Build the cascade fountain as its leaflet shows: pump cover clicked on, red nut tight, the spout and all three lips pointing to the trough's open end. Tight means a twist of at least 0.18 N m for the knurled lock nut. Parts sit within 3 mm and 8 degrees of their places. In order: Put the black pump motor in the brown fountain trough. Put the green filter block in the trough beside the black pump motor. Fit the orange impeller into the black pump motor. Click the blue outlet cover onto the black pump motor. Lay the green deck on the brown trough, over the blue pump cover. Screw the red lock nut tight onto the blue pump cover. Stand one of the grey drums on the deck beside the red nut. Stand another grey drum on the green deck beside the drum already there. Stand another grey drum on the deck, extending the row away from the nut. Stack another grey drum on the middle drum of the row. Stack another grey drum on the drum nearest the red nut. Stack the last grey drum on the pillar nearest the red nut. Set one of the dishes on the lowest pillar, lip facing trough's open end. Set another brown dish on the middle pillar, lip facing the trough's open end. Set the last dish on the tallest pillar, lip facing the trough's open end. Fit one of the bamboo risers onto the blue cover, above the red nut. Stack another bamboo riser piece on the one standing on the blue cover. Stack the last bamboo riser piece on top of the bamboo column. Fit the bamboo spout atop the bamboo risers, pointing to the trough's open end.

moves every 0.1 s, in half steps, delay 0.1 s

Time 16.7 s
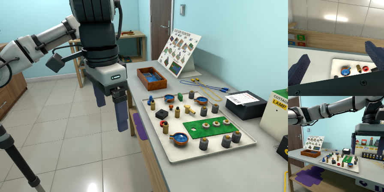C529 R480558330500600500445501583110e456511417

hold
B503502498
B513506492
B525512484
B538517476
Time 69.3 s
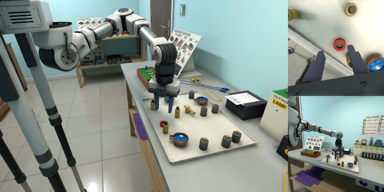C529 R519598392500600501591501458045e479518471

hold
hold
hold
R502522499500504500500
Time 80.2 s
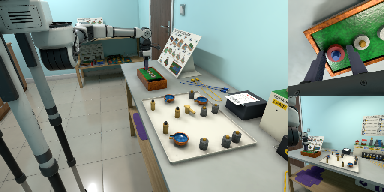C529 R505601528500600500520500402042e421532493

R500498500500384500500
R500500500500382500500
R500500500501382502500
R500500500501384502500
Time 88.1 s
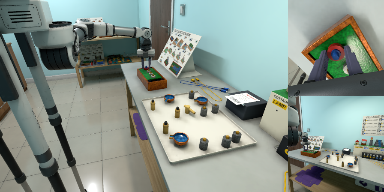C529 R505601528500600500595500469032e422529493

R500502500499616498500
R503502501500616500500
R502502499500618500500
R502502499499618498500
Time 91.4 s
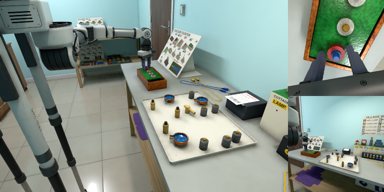C529 R505601528500600500448500414042e421533493

R500500500500384500500
R500500500500384500500
R500500500500384500500
R500498500500384500500
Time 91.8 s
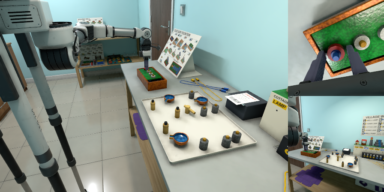C529 R505601528500600500531500405042e421531493

R500500500501384502500
R500500500501382502500
R500500500502382499500
R500498500502384499500e500494500
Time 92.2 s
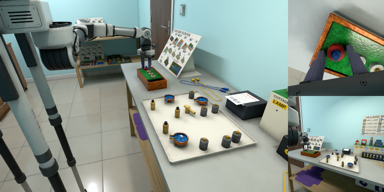C529 R505601528500600500587500451042e422529493

R500498500500384500500
R500500500500384500500
R500500500500392500478
R500500500500430500500
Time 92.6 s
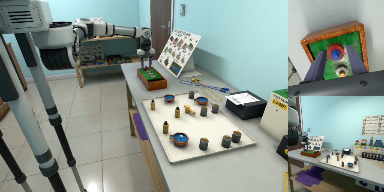C529 R505601528500600500594500534042e422528493

hold
hold
hold
hold
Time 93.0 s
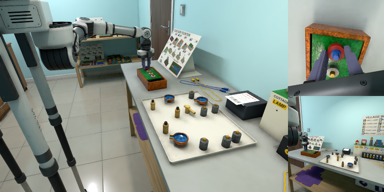C529 R505601528500600500579500561032e422527493

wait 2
R500500500500544500500
R500500500500588500500
R500500500500608500500
R500500500500608500500
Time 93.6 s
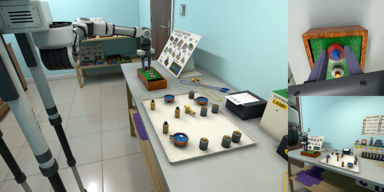C529 R505601528500600500597500524032e422528493

R500500500500608500500
R500502500500608500500
R500502500500610500500
R502502499500610500500
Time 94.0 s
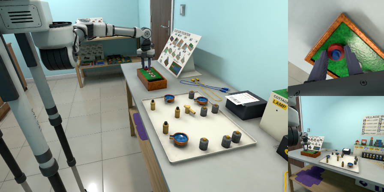C529 R505601528500600500585500448032e421530493

R502502499498608501500
R502502499498608501500
R500502500500608500500
R500502500499610498500
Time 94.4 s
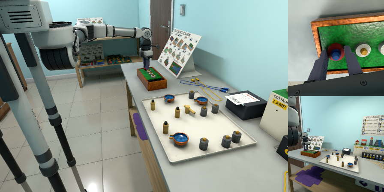C529 R505601528500600500522500402032e421531493

R500502500497610499500
R502502499498608501500
R502502499500608500500
R502502499500610500500
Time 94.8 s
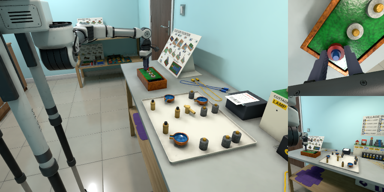C529 R505601529500600500445500416032e421533493

R502504499499610498500
R500504500500604500500
R500504500500576500500
R500504500498548501500
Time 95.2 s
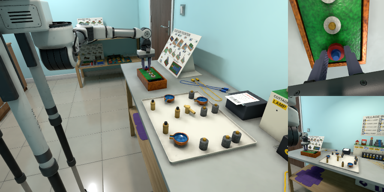C529 R505601528500600501403500477032e421534493

R500504500498534501500
R500504500500530500500
R500504500500530500500
R500504500500530500500
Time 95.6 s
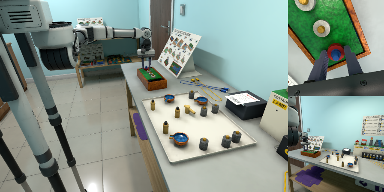C529 R505601528500600500400500503032e421534493

R500504500500530500500
R500504500500528500500
R500500500500498500500
hold
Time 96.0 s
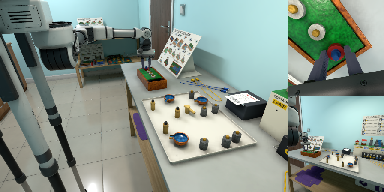C529 R505601528500600500402500522032e421534493

hold
hold
hold
R500500500500506500500
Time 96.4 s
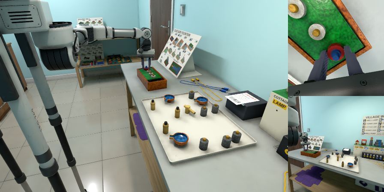C529 R505601528500600500401500516032e421534493

R500500500500512500500
R500500500500510500500
hold
hold
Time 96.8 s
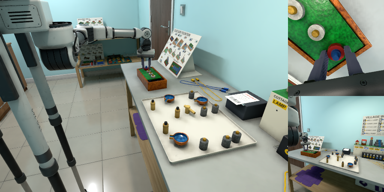C529 R505601528500600500402500521032e421534493

R500500500500508500500
R500500500500512500500
hold
hold
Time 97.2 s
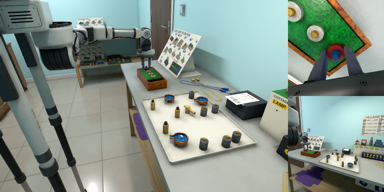C529 R505601529500600500403500526032e421535493

R500500500500504500510
R500500500500502500509
hold
hold
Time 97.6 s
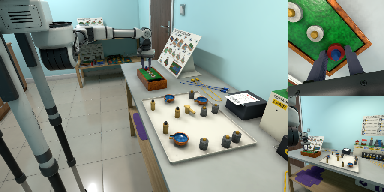C529 R505601528500600500403500526041e421535493

R500496500
R500466500
R503432496500498500500
R514410480500486500500
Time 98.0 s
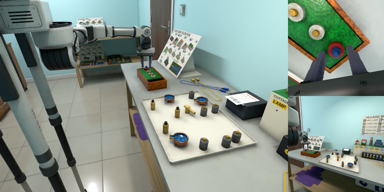C529 R505596528500600500404500526041e421533493

R533408457500472500500
R553436432501458502500
R567472409501450502500
R571502400498442501500
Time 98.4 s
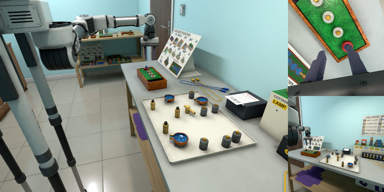C529 R513580517500600501400500503041e424523492

R573518399499436498500
R573524399500430500500
R573524399500428500500
R573524399500426500500
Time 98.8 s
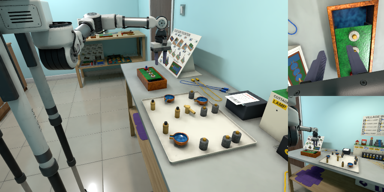C529 R530585493500600500413500451041e439521490

R571526400500426500500
R573524399499428498500
R574524401499430498500
R574524401502434499500
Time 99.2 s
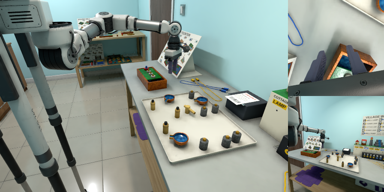C529 R543589474500600500445500417041e451521487

R572526402502440499500
R566526407499450498500
R558526418499460498500
R545526438500472500500
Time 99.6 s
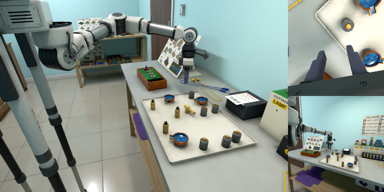C529 R558596451500600500486500401041e472523478

R533526457500482500500
R516518479
hold
hold
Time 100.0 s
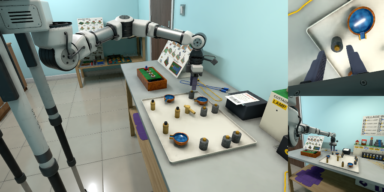C529 R563599445499600500494500400041e478525474

hold
hold
R499516498
R498532496502500499500
R498540496
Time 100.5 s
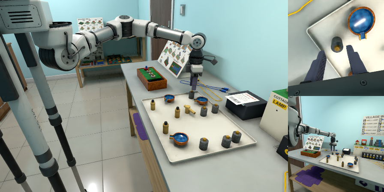C529 R563601445500600500493500400041e478527474

R500538500
R500532500
R500522500
R500512500
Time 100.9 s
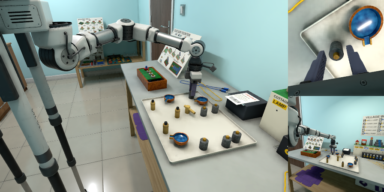C529 R562608445500600500493500400041e479530474

hold
hold
R500500500500502500474
hold
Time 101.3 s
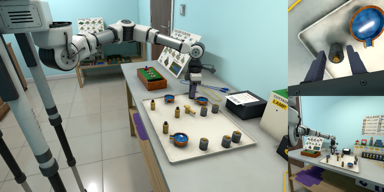C529 R562610445500600500493500400041e479530474

hold
hold
hold
hold
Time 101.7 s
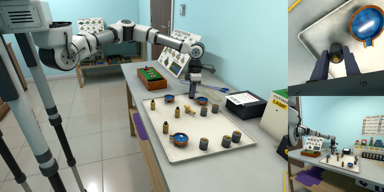C529 R562610445500600500493500400027e479530474

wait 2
R492466511500494500500
R479434526499486498500
R454428556499466498500
R431444585498446501500
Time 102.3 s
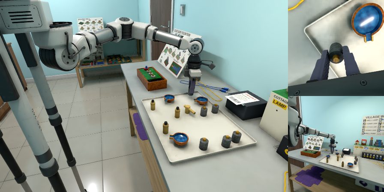C529 R561603447501600500497500400026e475526476

R419460602498426501500
R416470606500414500500
R415474604501406502500
R415476604499402503500
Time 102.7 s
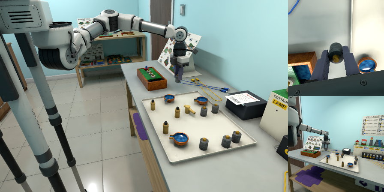C529 R545593468501600500546499411026e456518485

R418476605498400501500
R418478605500402500500
R416478606501406502500
R415480604501412502500e427504509
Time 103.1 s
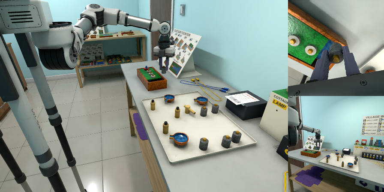C529 R526588493501600500596499473026e434510488

R421488599500426500500e432520511
R431502587500444500500e447516506
R452516561501464502500
R472526534501480502500
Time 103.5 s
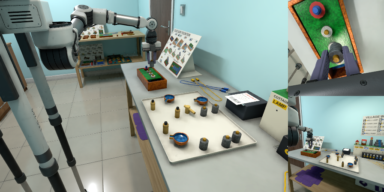C529 R512586512501600500598499519026e424513490

R487520515
hold
hold
hold
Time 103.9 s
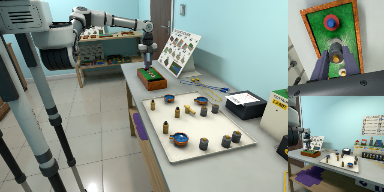C529 R508590516500600500596500527026e422514490

hold
R500502500
R501506502
R501510502
R500512500
